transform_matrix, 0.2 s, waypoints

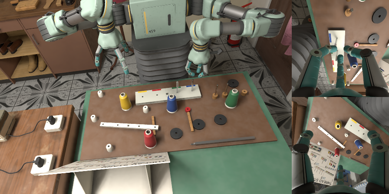R 401 -209 338, 0 0 -100, 0 100 0, 142, tips 0 -82 147, 71 41 147, -71 41 147. L 370 145 175, 0 -1 -100, 87 50 -1, 21, tips 0 19 146, 16 -9 147, -16 -9 146. Base. Camera 1073 -63 878, -64 -5 -76, 6 99 -12
right matrix: -1.000 0.000 -0.002 0.401 0.000 1.000 0.002 -0.209 0.002 0.002 -1.000 0.338; gripper: 0.142; thumb: 0.000 -0.082 0.147; index: 0.071 0.041 0.147; middle: -0.071 0.041 0.147
left matrix: -0.496 0.868 -0.004 0.370 0.868 0.496 -0.006 0.145 -0.004 -0.007 -1.000 0.175; gripper: 0.021; thumb: 0.000 0.019 0.146; index: 0.016 -0.009 0.147; middle: -0.016 -0.009 0.146
base: 0.000 0.000 0.000

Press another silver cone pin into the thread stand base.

right matrix: -1.000 -0.001 -0.002 0.401 -0.001 1.000 0.001 -0.209 0.002 0.001 -1.000 0.338
left matrix: -0.862 0.506 -0.007 0.392 0.506 0.862 0.006 0.251 0.009 0.001 -1.000 0.167
